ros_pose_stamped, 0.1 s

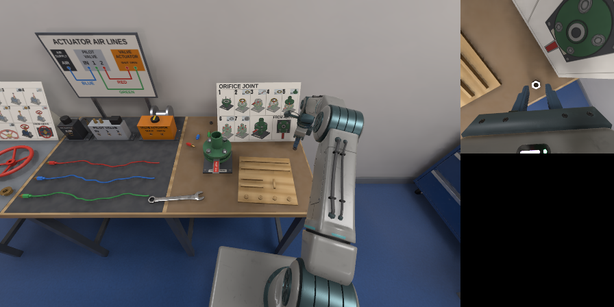R 731 -77 45, 0 1 -100, 94 -33 0, 33. Base. Camera 1 161 740, 65 10 -75, 14 -99 0
pose: {position: {x: 0.7310, y: -0.0765, z: 0.0452}, orientation: {x: -0.815, y: -0.580, z: -0.004, w: 0.001}}
gripper: {position: 0.0329}
base: {forward: 0.0000, left: 0.0000, turn_left: 0.000}

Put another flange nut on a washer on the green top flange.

pose: {position: {x: 0.7284, y: -0.0778, z: 0.0289}, orientation: {x: -0.815, y: -0.580, z: -0.003, w: 0.002}}
gripper: {position: 0.0299}
base: {forward: -0.0001, left: 0.0000, turn_left: 0.000}
